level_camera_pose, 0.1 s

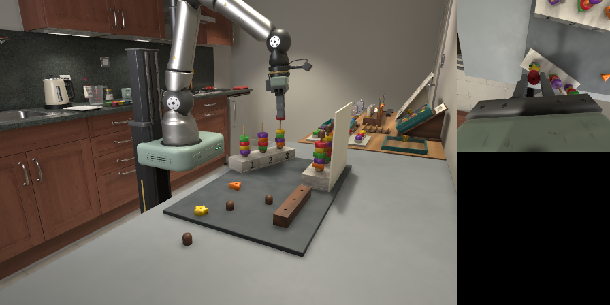R 170 149 952, 6 100 -2, -26 0 -97, 26. Base. Camera 314, 0 28 96, 100 2 0
R543537488506600498474500403026 B500500500

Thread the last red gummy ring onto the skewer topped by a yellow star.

R543538488506600498474500403024
